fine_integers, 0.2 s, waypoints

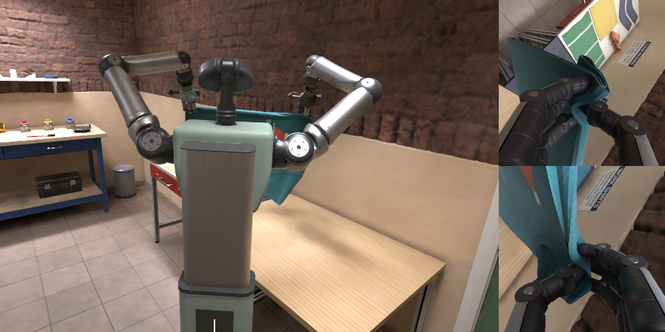R 628 -328 541, 63 1 -78, 78 1 63, 1, tips 0 -5 142, 23 4 144, 0 13 147, -23 5 144. L 628 240 545, 65 1 -76, 76 1 65, 0, tips 0 3 141, 23 0 143, 0 -14 148, -23 -3 144. Base. Camera -914 -112 737, 95 3 -30, 4 -100 4
62814,-32785,54071,18212,18372,6574,118,0,-541,14162,2303,402,14376,0,1348,14729,-2303,537,14427,62816,24025,54533,17966,18272,6686,5,0,342,14126,2303,-7,14253,0,-1433,14775,-2303,-303,14430,0,0,0

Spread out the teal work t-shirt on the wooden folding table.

62774,-32875,54090,18205,18367,6573,0,0,1450,12904,2303,-423,13965,0,-436,13974,-2303,-341,14044,62785,24015,54568,17955,18271,6696,0,0,-1518,12993,2303,541,13969,0,617,13940,-2303,576,13996,-246,587,-384
